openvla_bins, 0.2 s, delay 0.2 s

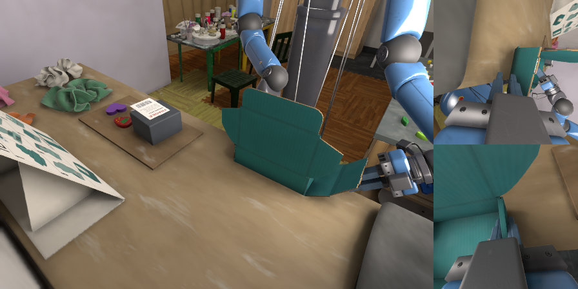R 79 6 741, -42 91 3, -81 -39 44, 13. L 337 95 621, -79 30 53, -48 -84 -24, 16. Base. Camera 1286, 1 -77 -64

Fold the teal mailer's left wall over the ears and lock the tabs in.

128 128 128 128 128 128 10 122 126 125 129 129 128 45 128 128 128
